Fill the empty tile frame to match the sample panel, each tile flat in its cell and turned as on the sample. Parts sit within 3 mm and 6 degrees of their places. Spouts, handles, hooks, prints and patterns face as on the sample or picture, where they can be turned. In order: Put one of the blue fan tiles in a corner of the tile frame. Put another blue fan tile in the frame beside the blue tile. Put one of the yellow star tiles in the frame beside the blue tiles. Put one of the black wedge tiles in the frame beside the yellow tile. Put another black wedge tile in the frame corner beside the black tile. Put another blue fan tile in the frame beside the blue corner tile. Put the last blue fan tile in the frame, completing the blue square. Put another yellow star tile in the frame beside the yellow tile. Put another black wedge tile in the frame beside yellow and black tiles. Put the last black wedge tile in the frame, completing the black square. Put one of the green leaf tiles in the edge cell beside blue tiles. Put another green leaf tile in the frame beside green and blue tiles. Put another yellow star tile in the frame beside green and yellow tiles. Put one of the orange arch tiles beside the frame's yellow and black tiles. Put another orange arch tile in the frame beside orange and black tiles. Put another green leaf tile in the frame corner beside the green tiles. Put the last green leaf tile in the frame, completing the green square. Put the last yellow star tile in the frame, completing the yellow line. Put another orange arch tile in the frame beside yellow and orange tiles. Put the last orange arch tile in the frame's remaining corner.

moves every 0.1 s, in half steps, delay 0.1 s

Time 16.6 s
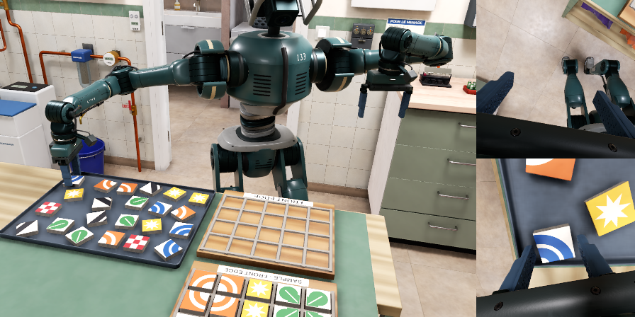C527 R380656510500600500500500400058e405598581 L607601521500600500400500495110e661563571

hold
R500502500
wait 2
R500500500500500500480
hold
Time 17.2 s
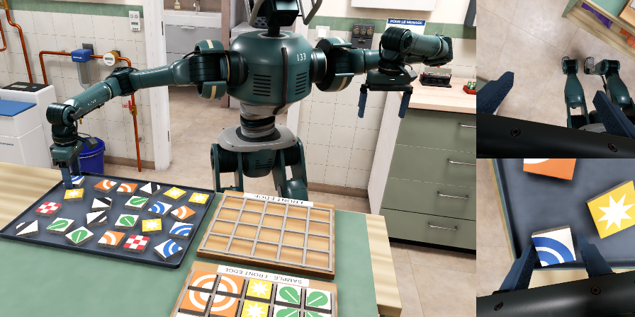C527 R380657510500600500500500400058e406599581 L607601521500600500400500495110e661563571

hold
hold
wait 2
R500498500
R500494500
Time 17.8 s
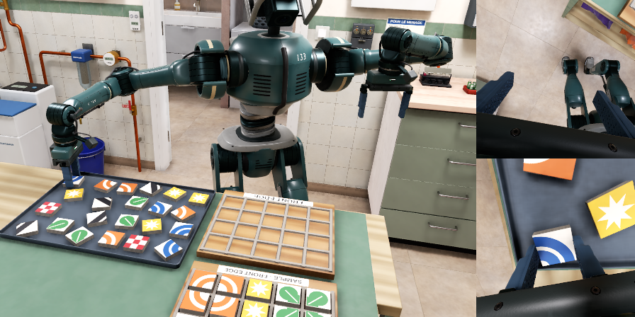C527 R380657510500600500500500400047e406599581 L607601521500600500400500495110e661563571

R502484500
R502474500
R510466493
R525464486e498498494
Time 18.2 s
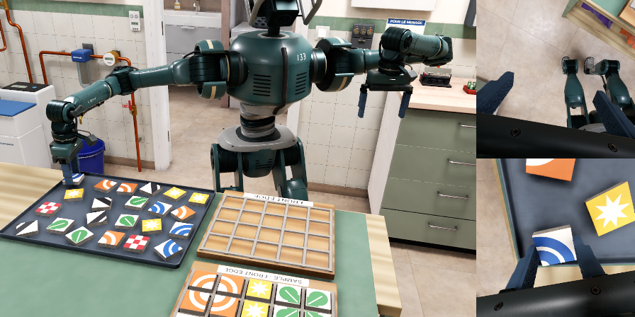C527 R381653510500600500500500400047e405597581 L607601521500600500400500495110e661563571

R550470475500502500500e497504490
R578480461500504500500e493500478
R597490451e490500471
R609496447500504498500e487498457
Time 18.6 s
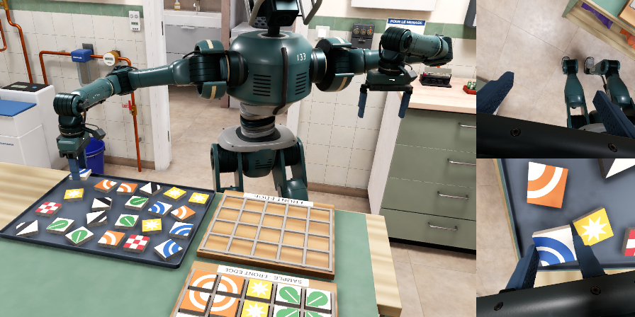C527 R394648504499600500498500400047e404597577 L607601521500600500400500495110e661563571

R613500444500504498500e484494445
R614500442500504500500e483490431
R614500442500504500500e485486419
R614500442498504498500
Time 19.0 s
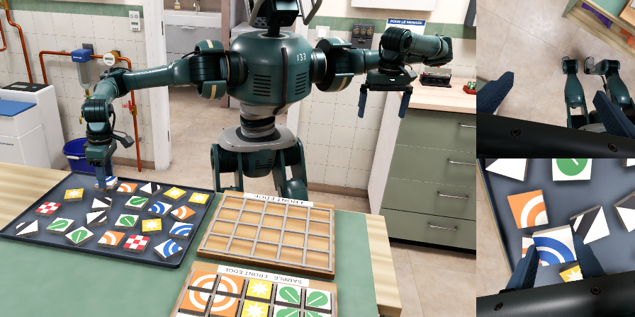C527 R417647492499600500496500400047e401595563 L607601521500600500400500495110e661563571

R614500442498504498500
R614498442498504500500
R614498442500504500500
R614498442500504498500
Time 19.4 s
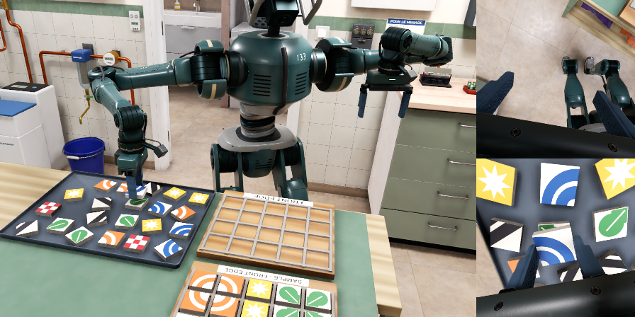C527 R442648481499600500493500400047e400585539 L607601521500600500400500495110e661563571

R614500442498504498500
R616500442498504498500
R614500442500504498500
R618498440498504498500
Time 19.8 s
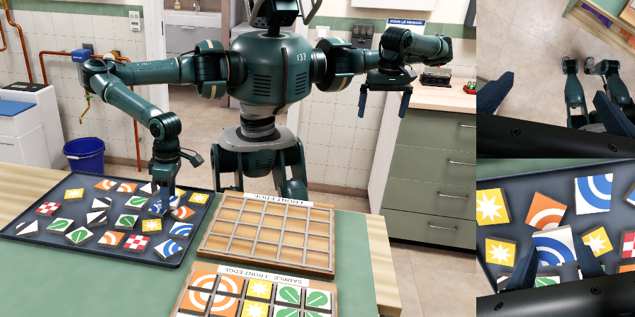C527 R466648470499600500490500400047e412574512 L607601521500600500400500495110e661563571

R616498442498504498500
R615498444498504498500
R614498442500504498500
R616498442500504498500
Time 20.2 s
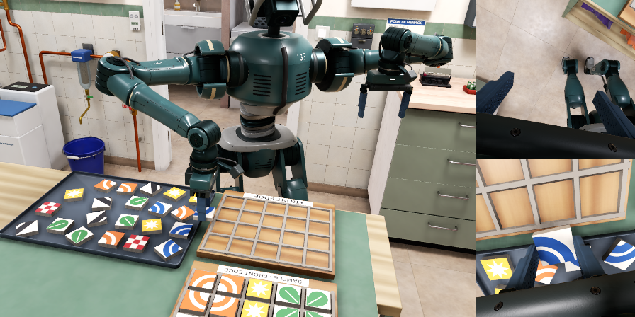C527 R487648459500600500488500401047e426570496 L607601521500600500400500495110e661563571

R617498444498504500500e614494436
R617498444498504500500e615496448
R613498444498504498500
R613498444498504498500
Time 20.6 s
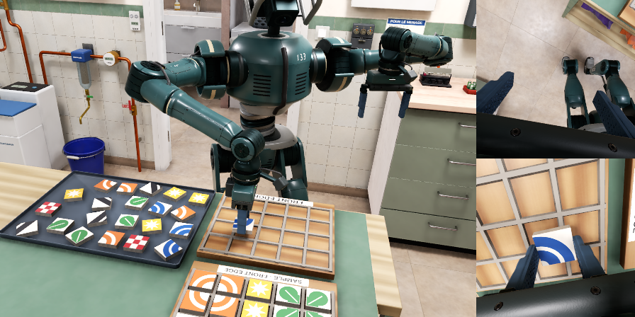C527 R515648446499600500484500401047e456570481 L607601521500600500400500495110e661563571

R615500444498504500500
R613500444500504500500
R603502447
R583502456498502500500
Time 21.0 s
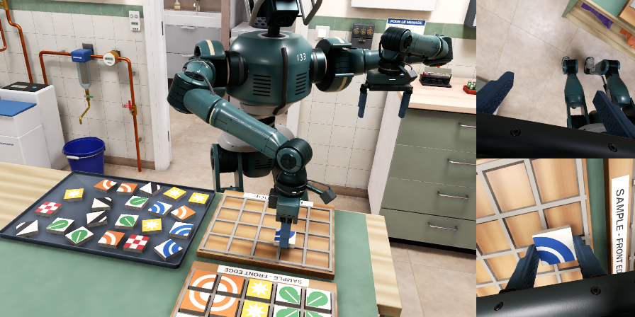C527 R539648435500600501481501402047e484576478 L607601521500600500400500495110e661563571

R560500468498502498500
R533500480
R511500489
R502500496
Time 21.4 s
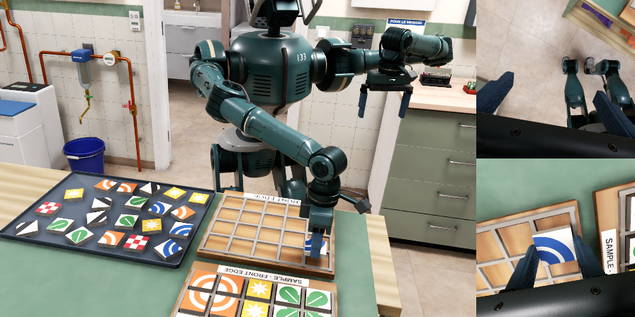C527 R551648430500600500480500402047e496580480 L607601521500600500400500495110e661563571

hold
hold
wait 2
R498498498
hold
